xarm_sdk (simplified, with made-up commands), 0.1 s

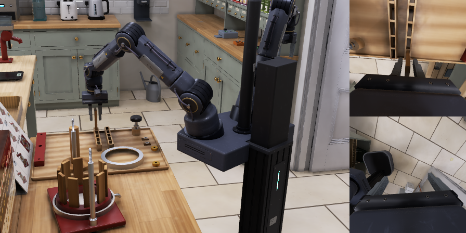R 183 -567 1166, 0 0 -100, 0 -100 0, 110. L 527 361 952, 0 0 -100, 50 87 0, 28. Base. Camera -1118 1427 1704, 68 -64 -36, -68 -73 3
right.set_servo_cartesian([182.9, -566.9, 1166.0, -179.9, 0.1, 0.0])
right.set_gripper_position(850)
left.set_servo_cartesian([526.6, 361.2, 952.1, -180.0, 0.0, 150.0])
left.set_gripper_position(218)
base.move(0.0, 0.0, 0.0)

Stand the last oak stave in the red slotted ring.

right.set_servo_cartesian([182.6, -566.9, 1166.0, -179.9, 0.1, 0.0])
left.set_servo_cartesian([526.5, 361.3, 949.1, -180.0, 0.1, 150.1])
